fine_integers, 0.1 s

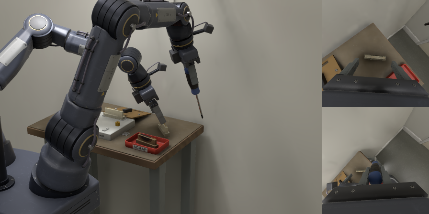R 492 -328 243, 33 -9 -94, -64 -75 -15, 29. L 543 -171 69, 31 -29 -91, -68 -73 0, 96. Base. Camera -914 -1062 769, 80 48 -37, 52 -86 0
49235,-32758,24327,-28625,10890,-5407,2894,54345,-17117,6857,27170,-10699,6024,9591,0,0,0

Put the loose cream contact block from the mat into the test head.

49230,-32758,24344,-28624,10889,-5412,0,55377,-18028,4054,27163,-10682,6054,9591,-14,-1,-4
